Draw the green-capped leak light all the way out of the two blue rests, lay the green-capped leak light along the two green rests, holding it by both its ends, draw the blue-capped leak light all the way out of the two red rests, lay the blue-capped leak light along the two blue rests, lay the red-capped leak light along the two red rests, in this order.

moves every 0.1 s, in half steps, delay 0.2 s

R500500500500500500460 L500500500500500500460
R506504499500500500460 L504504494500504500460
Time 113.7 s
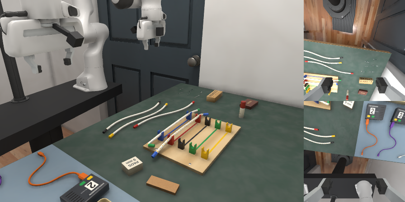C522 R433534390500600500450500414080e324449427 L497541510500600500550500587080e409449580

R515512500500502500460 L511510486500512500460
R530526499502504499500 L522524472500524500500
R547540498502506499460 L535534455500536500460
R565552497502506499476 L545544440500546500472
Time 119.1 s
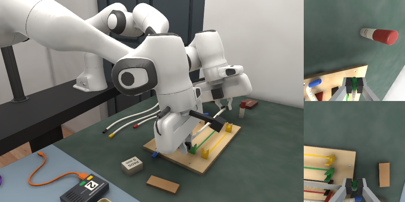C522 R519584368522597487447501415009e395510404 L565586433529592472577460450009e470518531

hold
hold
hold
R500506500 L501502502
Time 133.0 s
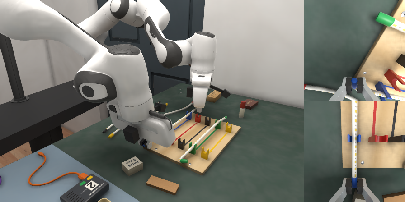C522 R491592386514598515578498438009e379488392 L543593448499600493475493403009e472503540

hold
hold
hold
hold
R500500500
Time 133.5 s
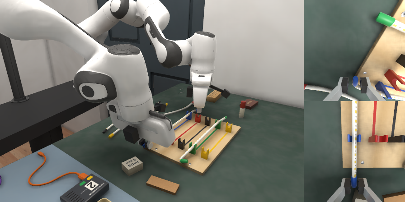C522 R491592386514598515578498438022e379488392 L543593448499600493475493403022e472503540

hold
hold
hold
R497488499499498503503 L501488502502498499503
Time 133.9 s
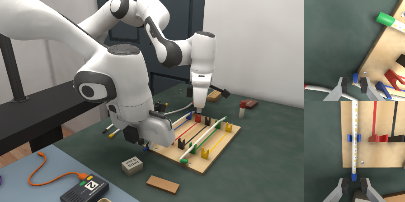C522 R491592386514598515578498438022e379488392 L543593448499600493475493403022e472503540

R495474498497496508500 L502474504506494499500
R492466506495496509500 L501466511508484498500
R491470519495496509500 L499468518507476501500
R488480536494498507500 L501478530504468500500
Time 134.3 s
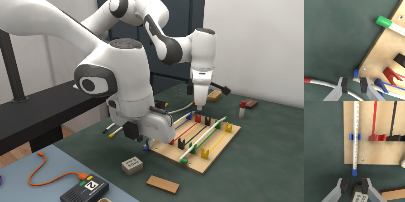C522 R490587386510599514580500439025e379485394 L543589449500600497481497402022e471501540

R489492549494500505500 L502490537502462499500
R487500552495500504500 L499496540503458501500
R489500552495500504500 L500498538501458502500
R489500552495500503500 L500500538500460500500
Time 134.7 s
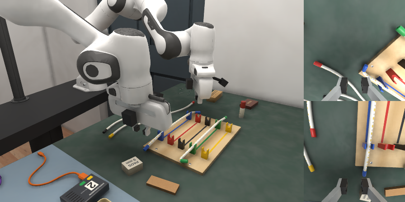C522 R487585396506599510580501440025e378481399 L543586457500600499510499401025e469494543

R490502555495498503500 L500500538500460500500
R489504552495500503500 L500502538502460499500
R489504552495500504500 L500502538502460499500
R489506553495500504500 L498504538501460502500
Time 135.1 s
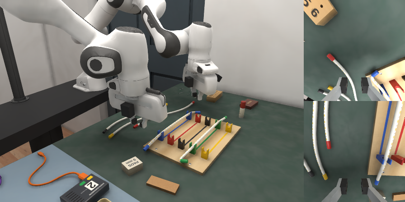C522 R485585407504600505580500440025e378478404 L543586465500600499541499409025e467488546

R490508551495500503500 L500506538500460500500
R489508552496500502500 L500508538500462500500
R489510552497500503500 L499506536500464500500
R492508539497498503500 L500506529502470499500
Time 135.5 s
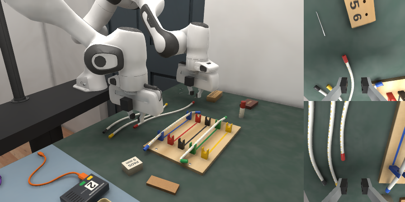C522 R482587419502600502580500440025e378477410 L543587474500600499568499426025e465483548

R493506528496498502500 L500504520503480501500
R497502512 L500502509501490502500
L500502504500498500500
hold
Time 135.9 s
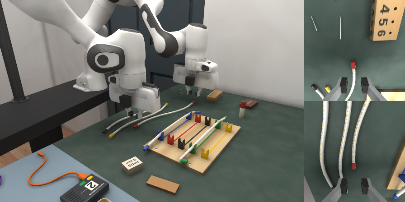C522 R481588426500600500580500440025e379477413 L543588478500600500579500439025e465481549

L499500498
R500502500 L500502500
R500516500 L501514502
R500530500 L500528504
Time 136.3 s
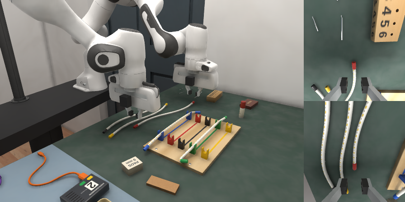C522 R481588426500600500580500440025e379477412 L542588479500600500579500439025e465481549

R498540501 L500540504500498500500
R500538500 L498542505
R500532500 L499532503
R500520500 L500520500
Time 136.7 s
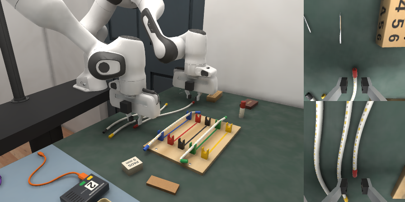C522 R481596426500600500580500440025e382481412 L542596479500600500580500440025e467485548

R500508500 L501506497
R500502500
hold
R500500500500500500475 L498500501500500500475
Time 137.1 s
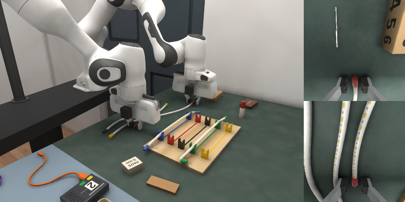C522 R481598425500600500580500440025e383482412 L542598479500600500580500440025e467486548

hold
L500500500
hold
hold
hold
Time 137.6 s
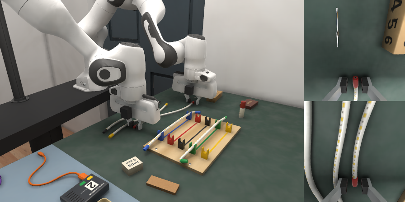C522 R481598425500600500580500440009e383482412 L542598480500600500580500440012e467486548

hold
hold
R501488497 L501488497
R501474493 L503476492
R502458486 L506456489
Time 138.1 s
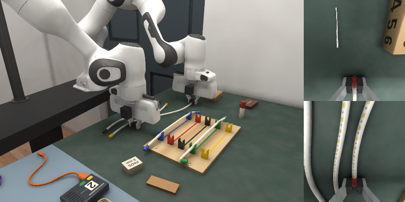C522 R481598425500600500580500440008e382482412 L542598479500600500580500440009e467486548

R504450480 L505448487
R507446472 L508444483499502498500
R511452462500502500500 L508452474
R520468442 L512468459499500498500
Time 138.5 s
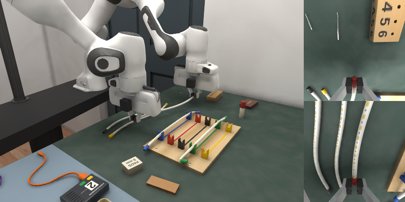C522 R482587421500600500580499440008e379477411 L544587476501600499579499439009e465482549

R527482424501502502500 L512482446499500498500
R532494412 L514494439499502498500
R533498410500502500500 L515498436498502496500
R534502412 L516504435
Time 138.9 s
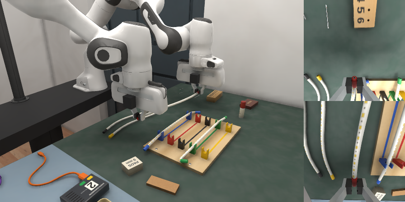C522 R487582406499600500579501439008e379480406 L546582465502600499579498438009e466487544

R533508414499502498500 L515508436498502496500
R529512425499504498500 L512512444
R524514436 L510512454
R519512451 L509512467498500496500
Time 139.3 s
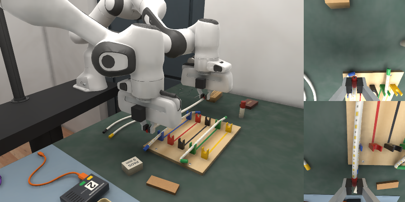C522 R495583387500600501578501438008e384488400 L549583451503600498578496437009e468500536

R514508467 L507510477
R504504485 L504504489
hold
R500500500
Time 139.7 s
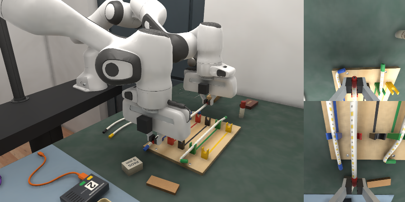C522 R498585380500600501578500438008e386494398 L550585445505600498578495437009e468507532

hold
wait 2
R498500501
hold
hold
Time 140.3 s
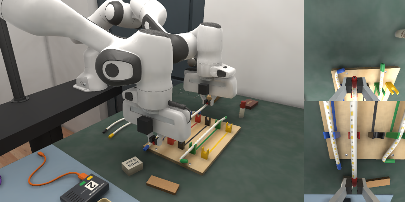C522 R498585380500600500578500438008e386494398 L550585445505600497578495437009e468507532

R500506500 L501506502
R500512500 L501514502
R500520500 L501522502
R501524502 L501524502
R499524503 L501522502
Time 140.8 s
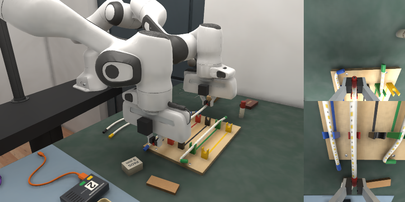C522 R498587380500600500578500438008e387495398 L550587445505600497578495438009e468508532

R499518503 L501518502
R500510500 L501510502
L501504502
hold
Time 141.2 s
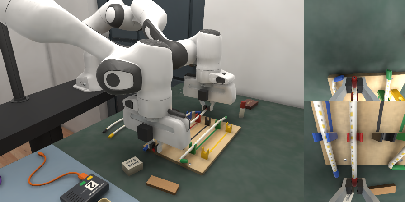C522 R498592380500600500578500438008e387497398 L550592445505600497578495438009e469510532

R500500500
hold
hold
R500500500500500500513 L500500500500500500513
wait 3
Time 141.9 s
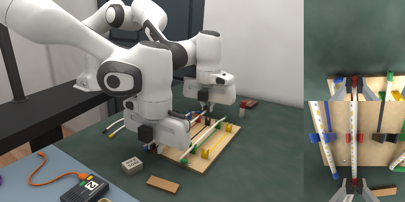C522 R498592380500600500578500438008e388497398 L550592445505600497578494438009e469509532

hold
hold
hold
hold
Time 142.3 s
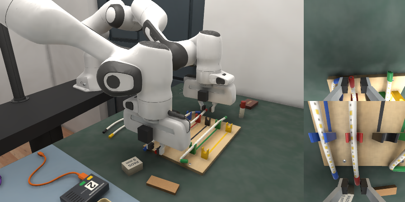C522 R498592380500600500578500437021e387497398 L550592446505600497578494438022e469510532

R500488500 L500490500
R498474501500500500540 L498476501500500500540
R496456500500500500540 L495456504500500500540
R487446501500500500540 L492444510500500500540
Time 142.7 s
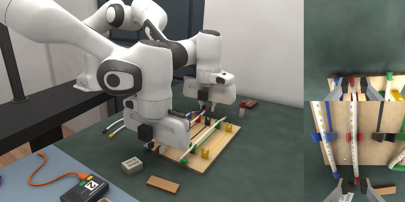C522 R498589380500600500578500437021e387495398 L550590446505600497578494438022e468508532

R465440501500500500540 L485440529500500500540
R446440503500500500526 L474440545500500500539
R433442502 L468442554
R431448503 L466446555
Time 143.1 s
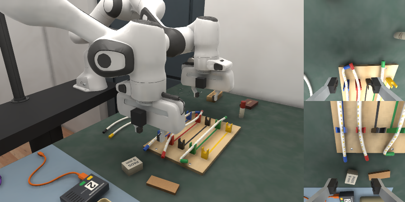C522 R491577380501600500578499437061e379483399 L547577452505600497578494438062e465493538

R442460503 L473458546
R461472502 L483472530
R482488499 L491490515
hold
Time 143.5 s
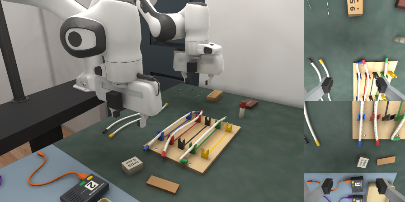C522 R478567380501600500578499437079e369471401 L541567461506600497578494438080e460479546

L502500499501500502500
R500500500 L500500500
hold
hold
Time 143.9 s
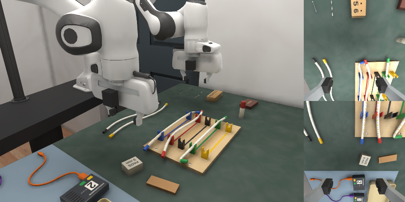C522 R478567380500600500578500437079e368471401 L540567462505600497578495438080e460479546

hold
hold
hold
hold
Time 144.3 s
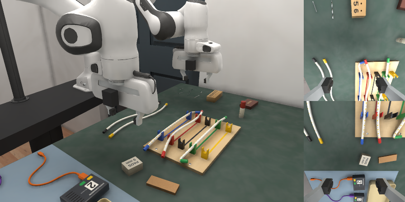C522 R478567380500600500578500437079e368471401 L540567462505600497578495438080e460479546

hold
hold
hold
hold
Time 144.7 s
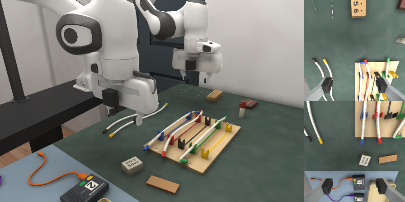C522 R478567380500600500578500437079e368471401 L540567462505600497578495438080e460479546

done
